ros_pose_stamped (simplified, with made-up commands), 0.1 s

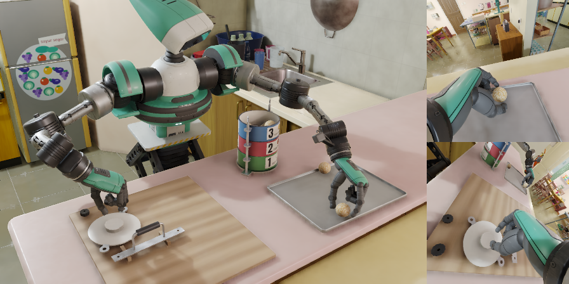R 495 -410 80, -1 1 -100, 21 98 1, 12, tips 15 27 125, 15 66 125, 6 43 74, -10 40 66, -22 39 60. L 755 144 26, 15 -40 -90, -97 -22 -7, 29, tips 15 -16 124, 15 -77 125, 6 -43 74, -10 -41 66, -21 -39 59. Base. Camera 1362 -645 701, -76 47 -45, 53 85 -1
right_pose: {position: {x: 0.4946, y: -0.4099, z: 0.0797}, orientation: {x: -0.106, y: -0.994, z: -0.003, w: 0.004}}
right_gripper: {position: 0.0124}
right_thumb: {thumb_x: 0.0152, thumb_y: 0.0273, thumb_z: 0.1245}
right_index: {index_x: 0.0153, index_y: 0.0660, index_z: 0.1251}
right_middle: {middle_x: 0.0061, middle_y: 0.0433, middle_z: 0.0741}
right_ring: {ring_x: -0.0101, ring_y: 0.0399, ring_z: 0.0660}
right_little: {little_x: -0.0216, little_y: 0.0390, little_z: 0.0598}
left_pose: {position: {x: 0.7550, y: 0.1435, z: 0.0260}, orientation: {x: 0.757, y: -0.616, z: 0.190, w: 0.111}}
left_gripper: {position: 0.0289}
left_thumb: {thumb_x: 0.0147, thumb_y: -0.0164, thumb_z: 0.1239}
left_index: {index_x: 0.0151, index_y: -0.0773, index_z: 0.1251}
left_middle: {middle_x: 0.0061, middle_y: -0.0434, middle_z: 0.0739}
left_ring: {ring_x: -0.0102, ring_y: -0.0407, ring_z: 0.0660}
left_little: {little_x: -0.0211, little_y: -0.0391, little_z: 0.0593}
base: {forward: 0.0000, left: 0.0000, turn_left: 0.000}

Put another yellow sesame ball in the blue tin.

right_pose: {position: {x: 0.4945, y: -0.4099, z: 0.0797}, orientation: {x: -0.106, y: -0.994, z: -0.003, w: 0.004}}
right_index: {index_x: 0.0151, index_y: 0.0661, index_z: 0.1250}
right_middle: {middle_x: 0.0060, middle_y: 0.0434, middle_z: 0.0747}
right_ring: {ring_x: -0.0102, ring_y: 0.0400, ring_z: 0.0665}
right_little: {little_x: -0.0211, little_y: 0.0390, little_z: 0.0602}
left_pose: {position: {x: 0.7550, y: 0.1434, z: 0.0262}, orientation: {x: 0.757, y: -0.616, z: 0.190, w: 0.111}}
left_gripper: {position: 0.0221}
left_thumb: {thumb_x: 0.0147, thumb_y: -0.0214, thumb_z: 0.1239}
left_index: {index_x: 0.0151, index_y: -0.0733, index_z: 0.1251}
left_middle: {middle_x: 0.0061, middle_y: -0.0434, middle_z: 0.0740}
left_ring: {ring_x: -0.0102, ring_y: -0.0407, ring_z: 0.0662}
left_little: {little_x: -0.0207, little_y: -0.0391, little_z: 0.0593}
base: {forward: 0.0001, left: -0.0001, turn_left: 0.000}
